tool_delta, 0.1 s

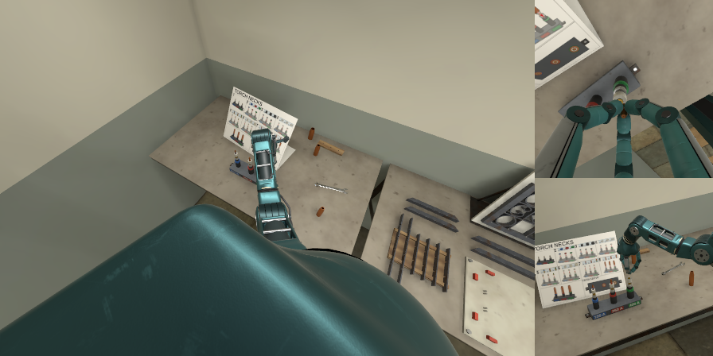R -4 690 507, 2 100 1, -14 1 -99, 5, tips 0 -10 152, 9 5 153, -10 6 152. Base. Camera 867, 0 85 53, 100 0 0

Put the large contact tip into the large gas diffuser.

R491497507498499498495t500509496i489493494m510493494 B500500500
